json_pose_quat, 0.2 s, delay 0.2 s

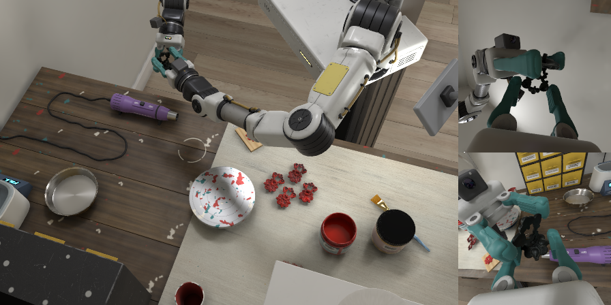R 460 -140 200, 53 76 -37, 82 -58 0, 40. L 458 -138 244, 20 -98 -2, 98 20 3, 41. Camera 635 724 1256, -17 -45 -88, -89 45 -6
{"right": {"position": [0.460, -0.140, 0.200], "rotation": [0.258, -0.734, -0.381, -0.499], "gripper": 0.040}, "left": {"position": [0.458, -0.138, 0.244], "rotation": [0.547, 0.461, 0.546, -0.435], "gripper": 0.041}}

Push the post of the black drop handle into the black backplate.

{"right": {"position": [0.460, -0.141, 0.200], "gripper": 0.060}, "left": {"position": [0.458, -0.137, 0.245], "rotation": [0.546, 0.461, 0.547, -0.435], "gripper": 0.035}}
